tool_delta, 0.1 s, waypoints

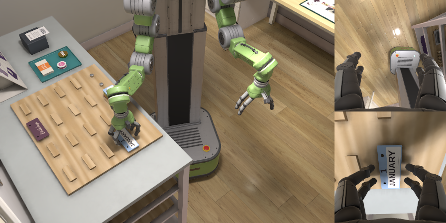R -205 1233 920, 0 100 0, 80 0 60, 68, tips 18 -42 147, 18 42 146, -18 42 146, -18 -42 147. L 364 1187 1034, 0 100 0, -98 0 -20, 126, tips 18 74 147, 18 -74 147, -18 -74 147, -18 74 147. Base. Camera 1285, -1 76 65, 100 2 0

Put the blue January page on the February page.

R501500518500500498500t500500500i500499500m500500500r500500500 L500500500 B500500500
